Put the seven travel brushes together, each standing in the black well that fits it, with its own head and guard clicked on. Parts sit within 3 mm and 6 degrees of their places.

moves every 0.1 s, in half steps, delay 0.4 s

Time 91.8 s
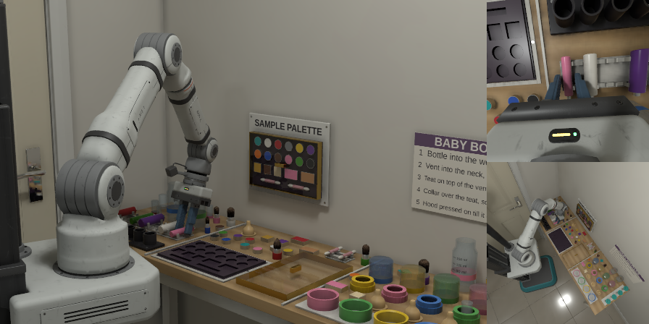C512 R456649724477594475428501570027e447526679

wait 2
R498484499501500498500
R495468502505500496500
R480456508514500487500
R465454515524500476500
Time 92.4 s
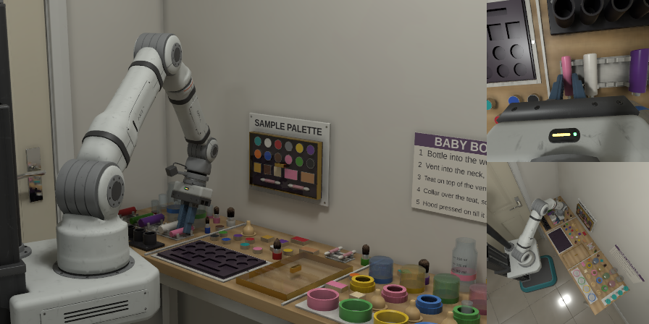C512 R456649724476594475428501570017e447526679

R448458522535500464500
R439464522543500457500
R438472519542500459500
R444478516538500463500
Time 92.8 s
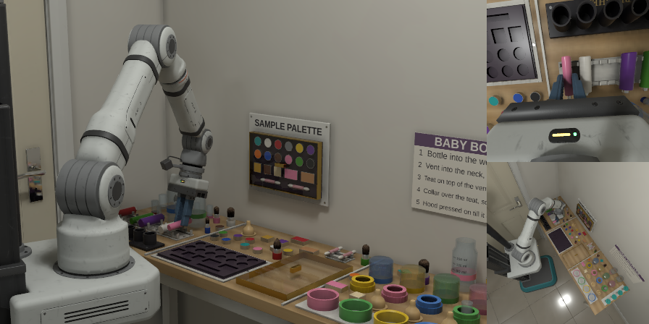C512 R452642725485597483428501570017e441517674

R450484517533500468500
R452486513531500471500
R456486510528500474500
R456486510528500474500
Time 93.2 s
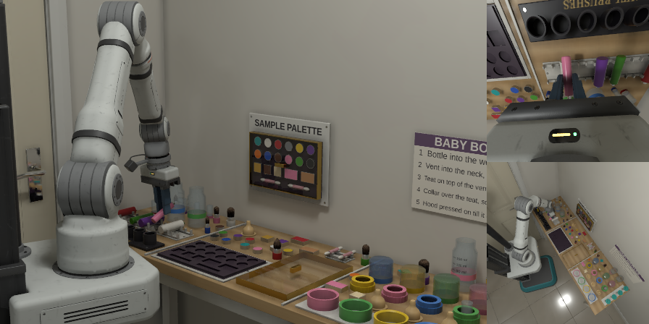C512 R440636729514598512429501570017e426506663

R453488511529500470500
R446488512534500466500
R439486513539500464500
R431486515544500460500
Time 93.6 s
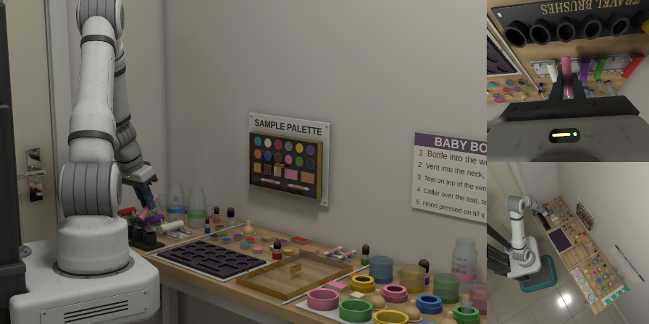C512 R431633731532590531428501570017e416504660

R424488514546500456500
R430494512544500460500
R443500508536500467500
R467508503526500477500
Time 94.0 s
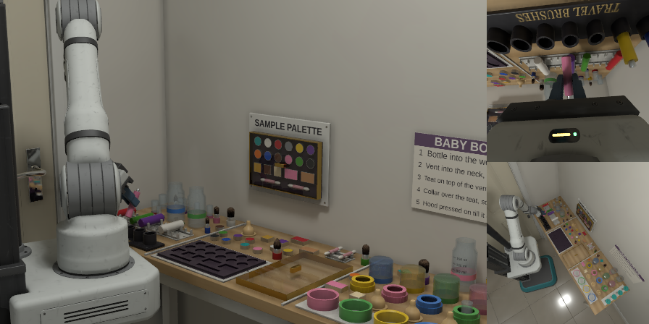C512 R420631733549572549428501570017e406506662

R482514500516500486500
R494510499508500493500
hold
hold
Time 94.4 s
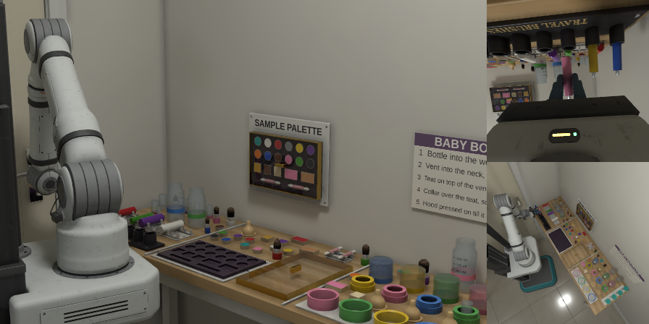C512 R407630735564540565428501570017e386517668

hold
hold
R503514499498500499500
R503526499
R502536501
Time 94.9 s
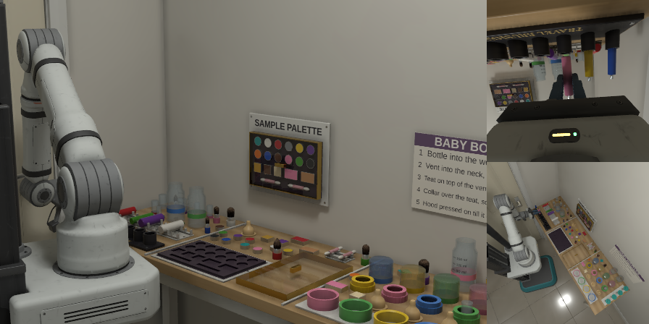C512 R406631735566534568428500570017e381523672

R500536500
R502528501
R501518498
R500510500
hold
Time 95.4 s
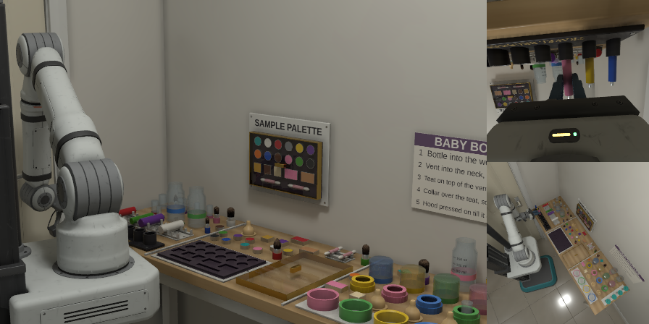C512 R406636735566534567428501570017e380526674

hold
R500500500
hold
R500500500500500500500
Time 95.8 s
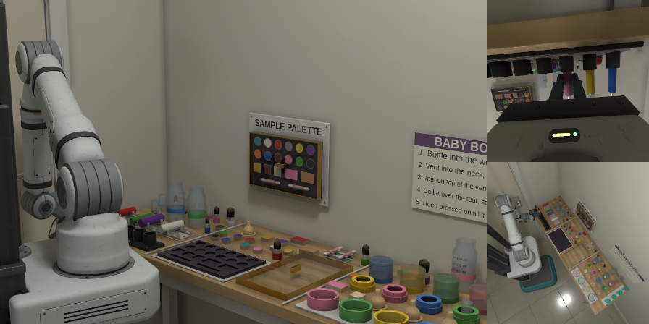C512 R406640735566534567428501570017e378530676

hold
R500500500500500500512
hold
hold
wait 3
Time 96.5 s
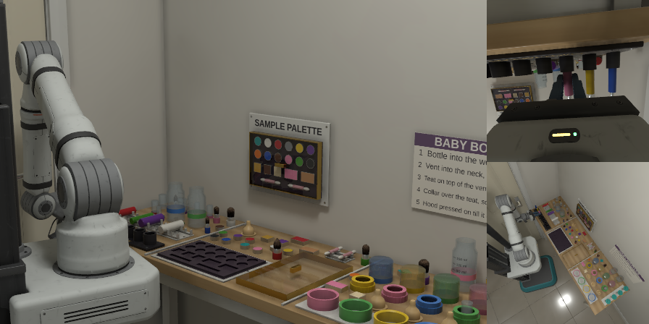C512 R406640735566534567428501570022e378530676

hold
hold
hold
R500480500
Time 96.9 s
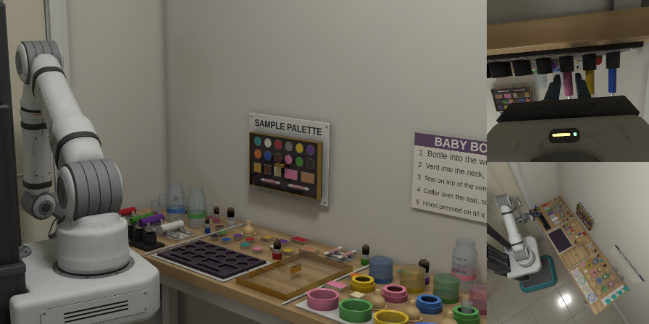C512 R406640735566534567428501570029e378530676

R500454500
R501418498
R501390498
R500374500
R500376500497500501500
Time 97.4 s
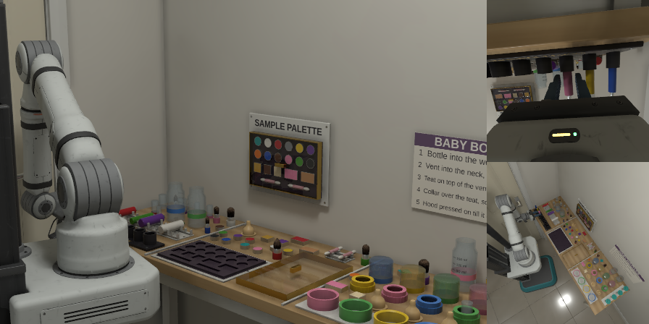C512 R406638735566534567428501570029e380526674

R502394501496502503500
R507416504492502507500
R516438513477504517500
R523450521463504530500
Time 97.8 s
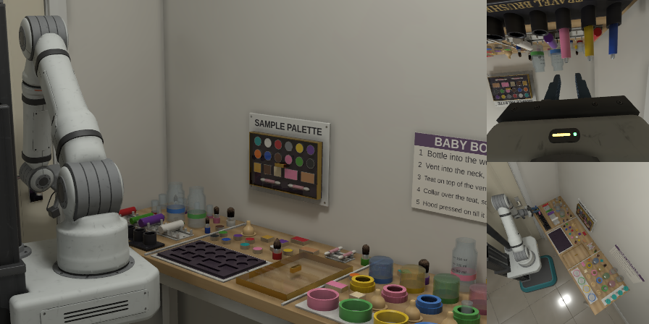C512 R406619735566534567428501570029e386513664

R527464526454506539500
R528476528451506542500
R530490532447504544500
R532504533447504544500
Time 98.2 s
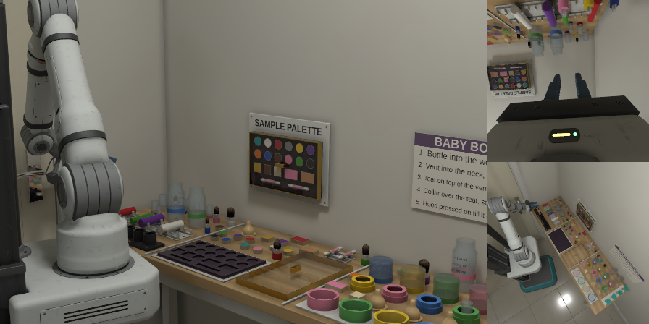C512 R408599737563547561430503571029e399498647

R536528535447504544500
R537554538447504544500
R537588538450504543500
R534612534453504541500
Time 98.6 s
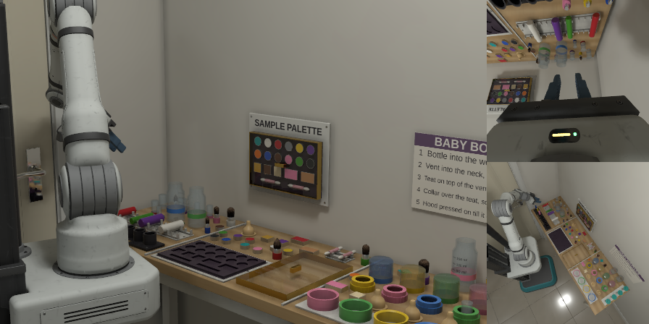C512 R414595743546581536431507572029e409497648

R525628525457504538500
R516630517458504536500
R509618509462504532500
R504600505470502527500
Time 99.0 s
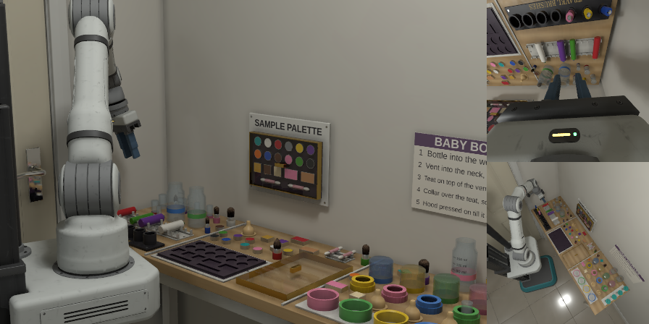C512 R421605749522597505431512571029e415506663

R500570500479502518500
R499546497487502511500
R500522500493502505500
hold
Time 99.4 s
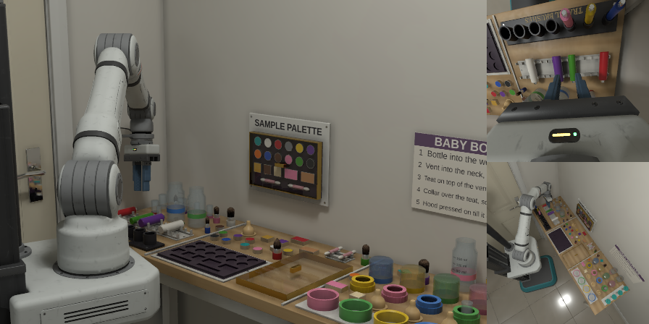C512 R425630754497597475430516569029e423529687

R500500500500500500500
hold
hold
hold
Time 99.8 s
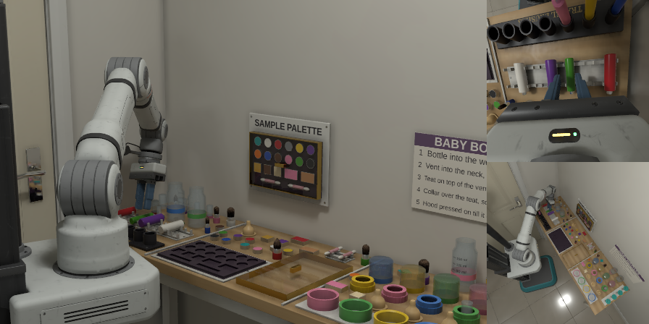C512 R425642754487592464429517568029e426541694

R500514500
R500530500502500501500
R500536500
R501530498
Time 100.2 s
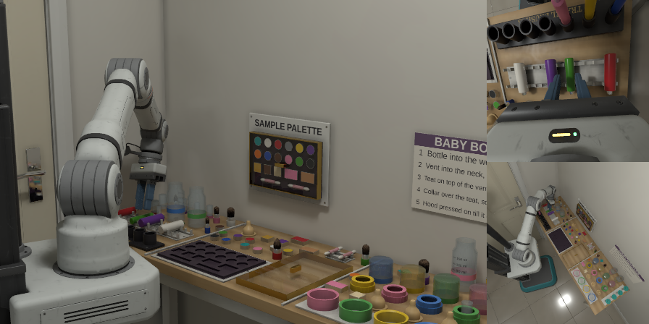C512 R425642754487592464429517568029e426541694

R499518497
hold
hold
R500498500500500500472
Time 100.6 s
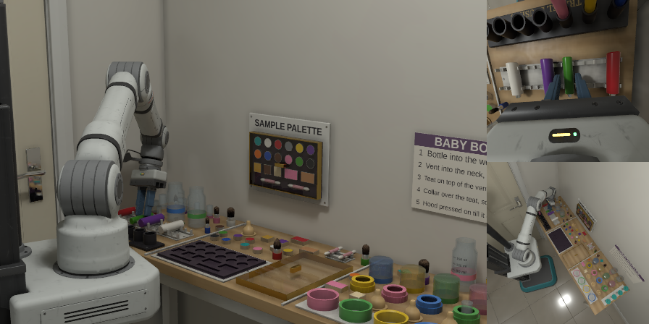C512 R425648754487593465429516568029e426544696

hold
hold
hold
hold
hold
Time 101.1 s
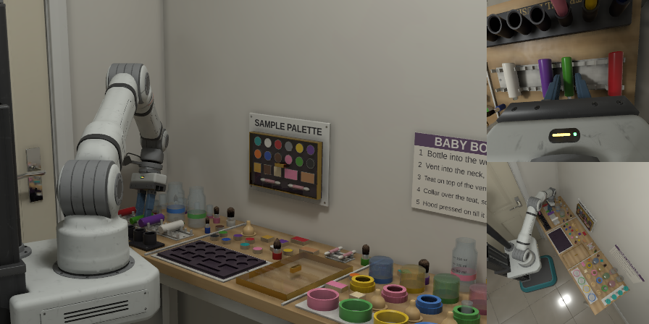C512 R425648754487593465429516568024e426544696

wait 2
R500480500503500499500
R501460498504500497500
R501450494511500488500
R499456488520500479500
R498464483533500468500
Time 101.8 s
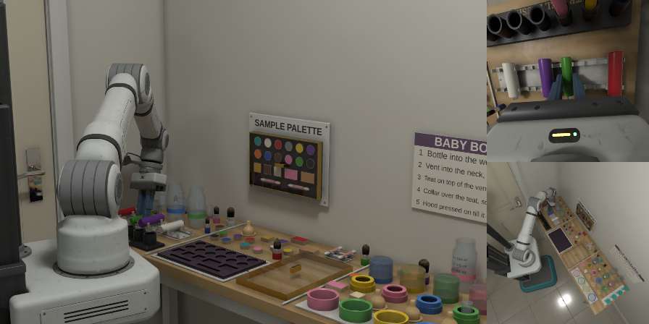C512 R425648754487593465429516568019e426543695

R498472474540500458500
R496476469546502452500
R495476468549502451500
R493478467548500453500
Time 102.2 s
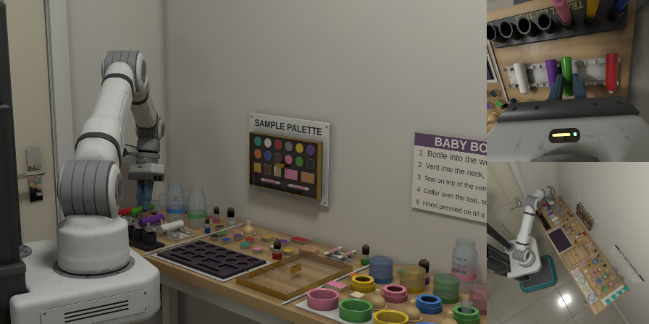C512 R425640753494596472430516570019e424534690

R491482466544500456500
R488484467542500455500
R488484467544500456500
R486488463547500455500
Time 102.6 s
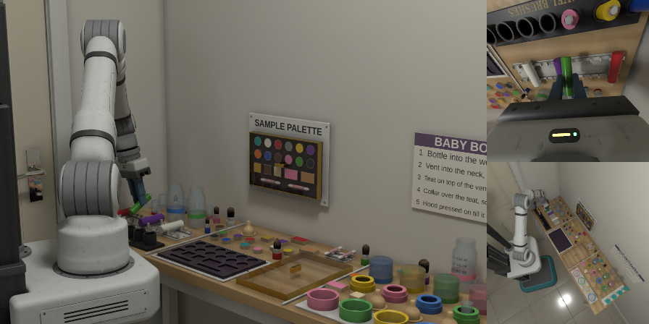C512 R424635746529596507436513576019e412513673

R480490460548502453500
R472496460546502456500
R464500461541500461500
R466504466531500471500
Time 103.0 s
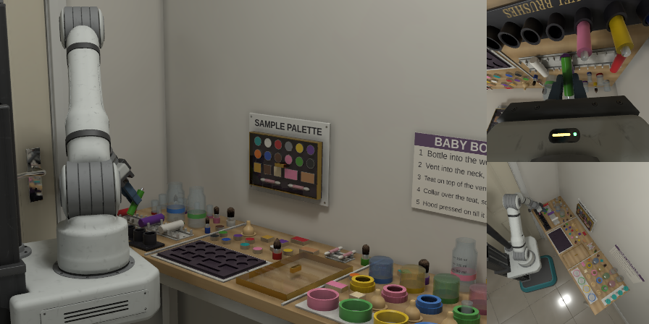C512 R422632739553579531439510578019e404510667

R475504475520500479500
R487504486511502488500
R497502494
hold
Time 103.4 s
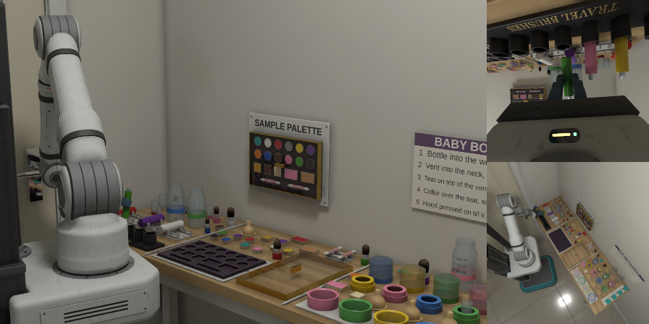C512 R416631730573543553441502580019e386519670

hold
hold
R500502500
R500514500
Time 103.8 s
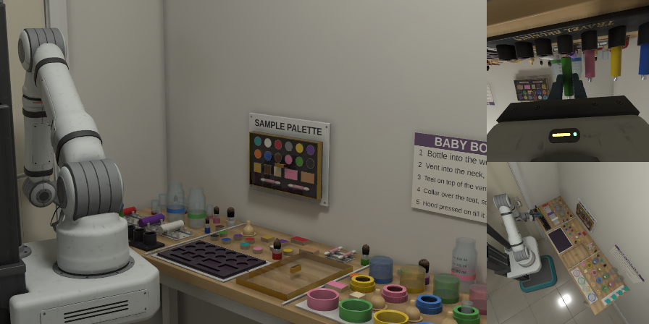C512 R414631727576534555441501581019e382522672

R500526500501500503500
R500534500
R500536500
R502530501
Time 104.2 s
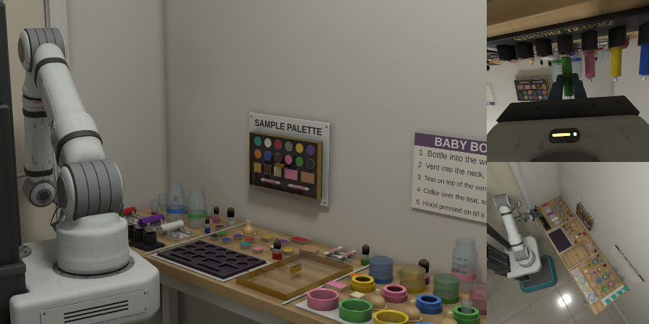C512 R414632727576534555441501581019e382522672

R500520500
R500510500
hold
hold
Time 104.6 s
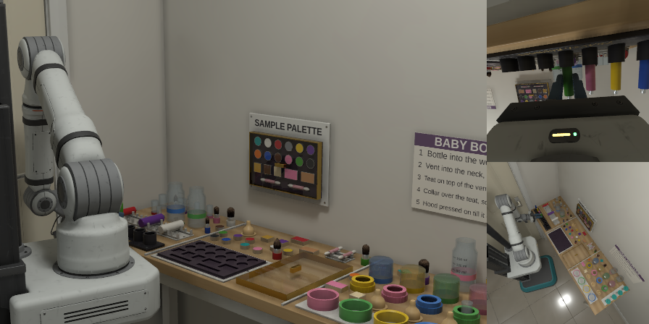C512 R414639727576534555441500581019e380527675

R500500500
hold
R500500500500500500500
hold
R500500500500500500511
hold
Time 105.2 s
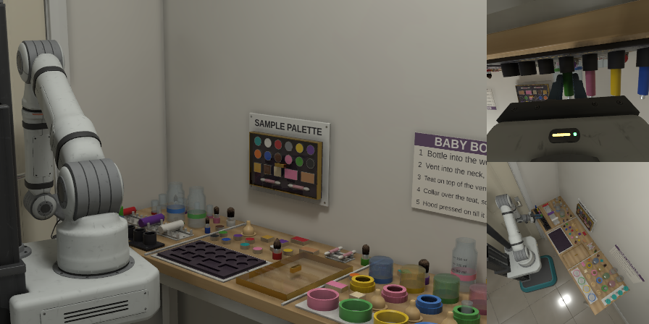C512 R414640727576534555441500581019e379529676

hold
hold
hold
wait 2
R500480500
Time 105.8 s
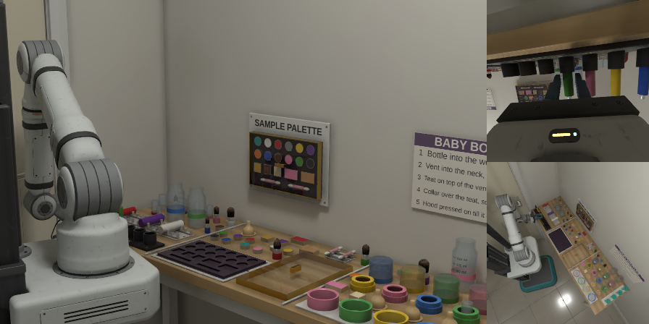C512 R414640727576534555441500581030e379529676

R502458501499500502500
R503438504494498506500
R505432507489498512500
R508446518480496525500
R513472527470494539500
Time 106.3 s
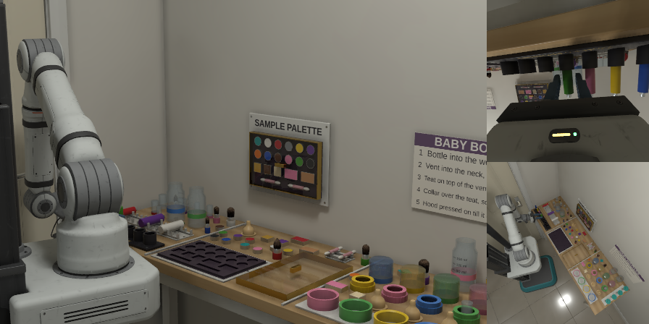C512 R414636727576534555441500581030e381526674

R512498536464492546500
R511514540460492549500
R507522542461492547500
R504522543464492546500
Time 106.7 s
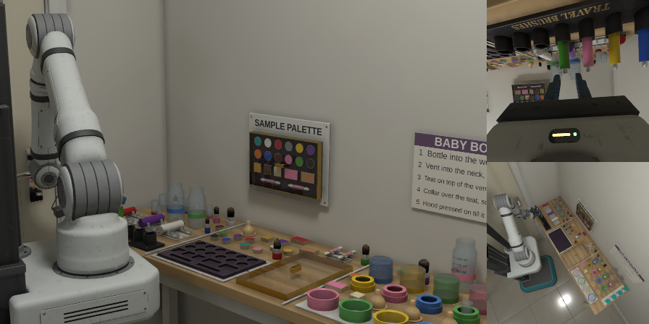C512 R415626730570549552440501580030e388514666

R499522545466492543500
R495522547468494542500
R492524548467494541500
R490524553465492545500
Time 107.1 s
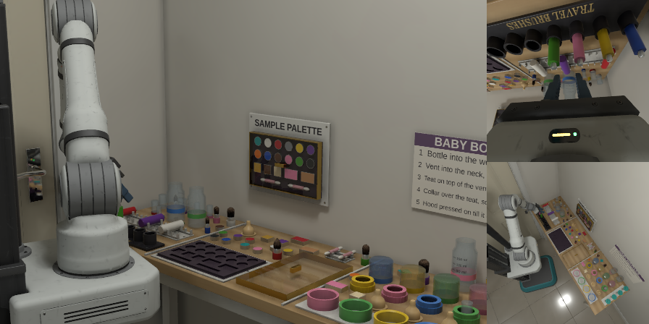C512 R417629738545581537435501576030e403507662

R484526560463490548500
R480528564461490552500
R476528566460492554500
R479524561465492549500
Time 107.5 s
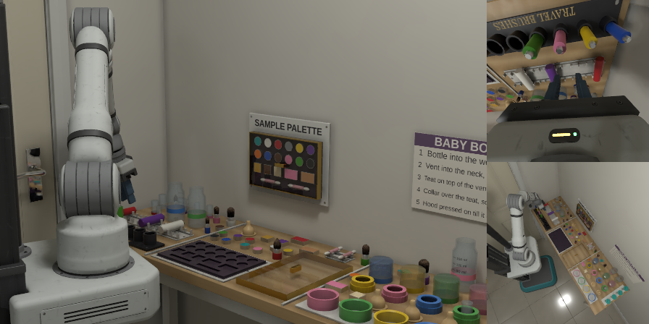C512 R416634748518597517433500574030e412511670

R482520554471494541500
R486514540479496527500
R489508526486498518500
R493504512493498510500
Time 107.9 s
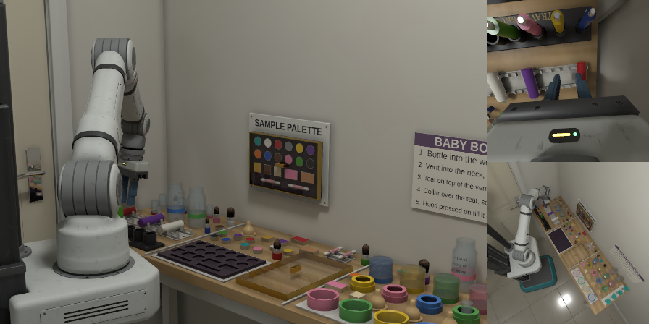C512 R412640762478597486429494570030e422535691

hold
hold
hold
hold
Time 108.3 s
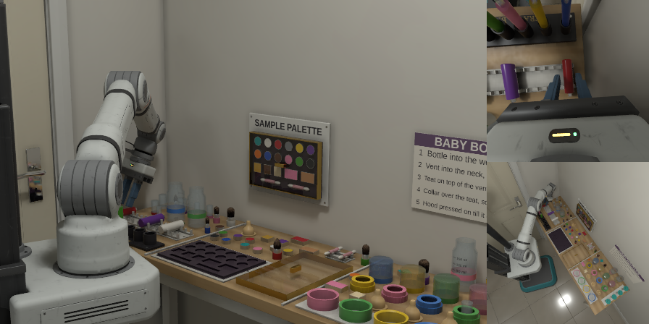C512 R409642768465590475429492570030e425549698

hold
R500512500502500501500
R500526500
R500532500
R500526500
